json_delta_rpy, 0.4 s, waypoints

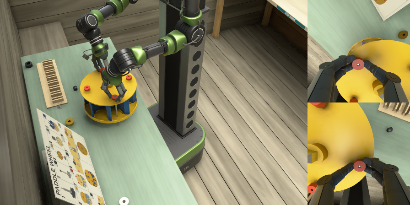R 366 -38 187, -1 -1 -100, 6 -100 0, 19, tips 0 -19 145, 12 17 146, -12 18 146. L 431 151 187, -1 1 -100, 46 -89 -1, 19, tips 0 19 145, 12 -16 145, -12 -18 146. Base. Camera 978 1082 1230, -45 -54 -71, -77 64 -1

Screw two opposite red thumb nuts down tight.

{"right": {"position": {"x": 0.8, "y": -0.4, "z": 0.3}, "rotation": {"roll": 0.3, "pitch": -0.2, "yaw": -50.3}, "grip": 0.03, "thumb": {"thumb_x": 0.0, "thumb_y": 15.0, "thumb_z": -6.0}, "index": {"index_x": 0.0, "index_y": -13.0, "index_z": -4.0}, "middle": {"middle_x": 0.0, "middle_y": -11.5, "middle_z": -3.8}}, "left": {"position": {"x": -0.5, "y": -0.3, "z": 0.2}, "rotation": {"roll": -0.7, "pitch": -0.7, "yaw": -51.8}, "grip": 0.03, "thumb": {"thumb_x": 0.0, "thumb_y": -15.4, "thumb_z": -5.6}, "index": {"index_x": 0.0, "index_y": 9.8, "index_z": -3.3}, "middle": {"middle_x": 0.0, "middle_y": 11.0, "middle_z": -3.5}}, "base": {"forward": -0.1, "left": 0.1, "turn_left": 0.0}}
